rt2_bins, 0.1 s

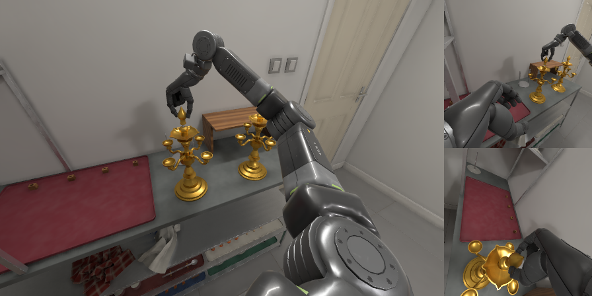R 524 -363 366, -3 -1 -100, 87 48 -3, 16, tips 15 26 124, 15 68 125, 7 45 62, -10 43 56, -22 42 51. L 439 124 365, -30 -63 -71, -78 59 -20, 40, tips 15 -20 124, 21 -74 125, 4 -74 125, -12 -75 122, -27 -77 109. Base. Head -47 33. Camera 63 -66 585, 56 -61 -56, -73 -68 2

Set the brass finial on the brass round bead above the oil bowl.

0 128 128 128 128 128 128 255 128 128 128 128 128 128 128 128 128 128 128 128 128 128 128 128 128 128 128 128 128 150 128 128 128 128 128 128 128 128 128 128 128 128 128 128 128 128 128 128 128 128
